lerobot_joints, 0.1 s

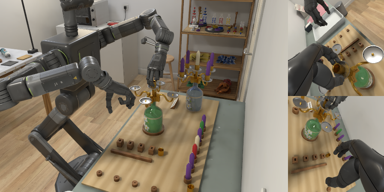R joints 115 79 -99 117 107 -64 -12, 400 -282 1054, 0 0 -100, 64 77 0, 64, tips 15 7 125, 24 86 126, 6 86 126, -10 41 66, -21 39 60. L joints 115 25 -106 90 133 -54 -41, 450 -10 1055, 0 1 -100, 5 100 1, 37, tips 15 -21 124, 23 -73 126, 6 -73 125, -10 -41 65, -22 -39 59. Torso joints 286. Base. Camera 805 -1046 1571, -32 82 -48, 93 36 -2
{"right_j1.pos": 115.1, "right_j2.pos": 79.3, "right_j3.pos": -98.6, "right_j4.pos": 117.4, "right_j5.pos": 107.4, "right_j6.pos": -63.7, "right_j7.pos": -12.4, "right_grip.pos": 67, "right_thumb_x.pos": 14.5, "right_thumb_y.pos": 6.6, "right_thumb_z.pos": 124.6, "right_index_x.pos": 23.7, "right_index_y.pos": 85.9, "right_index_z.pos": 125.7, "right_middle_x.pos": 6.1, "right_middle_y.pos": 85.8, "right_middle_z.pos": 125.6, "right_ring_x.pos": -9.6, "right_ring_y.pos": 40.6, "right_ring_z.pos": 65.7, "right_little_x.pos": -21.1, "right_little_y.pos": 38.7, "right_little_z.pos": 59.9, "left_j1.pos": 114.9, "left_j2.pos": 25.5, "left_j3.pos": -106.1, "left_j4.pos": 90.2, "left_j5.pos": 133.1, "left_j6.pos": -54.4, "left_j7.pos": -40.5, "left_grip.pos": 39, "left_thumb_x.pos": 14.8, "left_thumb_y.pos": -20.7, "left_thumb_z.pos": 124.3, "left_index_x.pos": 23.3, "left_index_y.pos": -72.6, "left_index_z.pos": 125.6, "left_middle_x.pos": 6.4, "left_middle_y.pos": -72.9, "left_middle_z.pos": 125.3, "left_ring_x.pos": -10.0, "left_ring_y.pos": -41.1, "left_ring_z.pos": 64.8, "left_little_x.pos": -21.8, "left_little_y.pos": -39.3, "left_little_z.pos": 59.0, "t1.pos": 286.0, "forward.pos": 0.0, "left.pos": 0.0, "turn_left.pos": 0.0}

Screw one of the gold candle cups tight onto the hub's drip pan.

{"right_j1.pos": 115.3, "right_j2.pos": 79.3, "right_j3.pos": -98.5, "right_j4.pos": 117.3, "right_j5.pos": 107.5, "right_j6.pos": -63.8, "right_j7.pos": -12.4, "right_grip.pos": 67, "right_thumb_x.pos": 14.7, "right_thumb_y.pos": 6.9, "right_thumb_z.pos": 124.6, "right_index_x.pos": 23.7, "right_index_y.pos": 86.0, "right_index_z.pos": 125.7, "right_middle_x.pos": 6.1, "right_middle_y.pos": 86.0, "right_middle_z.pos": 125.7, "right_ring_x.pos": -9.7, "right_ring_y.pos": 40.6, "right_ring_z.pos": 65.2, "right_little_x.pos": -20.8, "right_little_y.pos": 38.6, "right_little_z.pos": 60.0, "left_j1.pos": 128.2, "left_j2.pos": 24.6, "left_j3.pos": -120.4, "left_j4.pos": 101.5, "left_j5.pos": 124.8, "left_j6.pos": -35.6, "left_j7.pos": -6.8, "left_grip.pos": 38, "left_thumb_x.pos": 14.9, "left_thumb_y.pos": -20.7, "left_thumb_z.pos": 124.3, "left_index_x.pos": 23.3, "left_index_y.pos": -72.4, "left_index_z.pos": 125.5, "left_middle_x.pos": 6.4, "left_middle_y.pos": -73.1, "left_middle_z.pos": 125.3, "left_ring_x.pos": -10.0, "left_ring_y.pos": -40.1, "left_ring_z.pos": 65.8, "left_little_x.pos": -21.6, "left_little_y.pos": -39.4, "left_little_z.pos": 59.4, "t1.pos": 284.9, "forward.pos": 0.0, "left.pos": 0.0, "turn_left.pos": 0.0}
